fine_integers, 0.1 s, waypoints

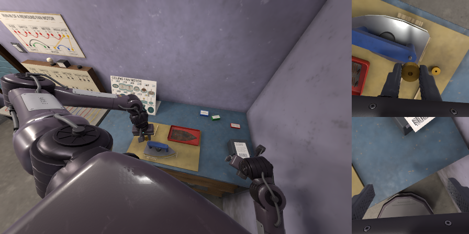R 433 -100 237, 34 0 -94, 0 -100 0, 110. L 296 399 189, 0 0 -100, -64 77 0, 25. Head 36 51. Camera 115 47 838, 51 37 -78, 59 -81 0
43284,-10048,23683,-30929,-2,-5470,11000,29557,39933,18923,10655,-29544,-28,2511,6285,8908

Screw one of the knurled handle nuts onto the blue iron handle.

43312,-10085,23690,-30947,-8,-5337,11000,29570,39971,17228,10578,-29583,-23,41,6106,8964
